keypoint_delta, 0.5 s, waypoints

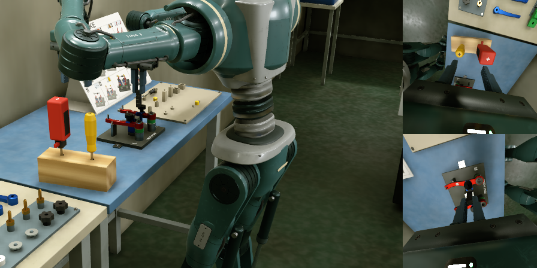R -169 590 1737, 0 100 0, 93 0 -37, 14. L -292 460 1407, 0 100 0, -93 0 37, 56. Base. Camera 734, 2 39 92, 100 -4 0

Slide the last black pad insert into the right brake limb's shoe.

R500514499512499495487499505 L500500500 B500500500
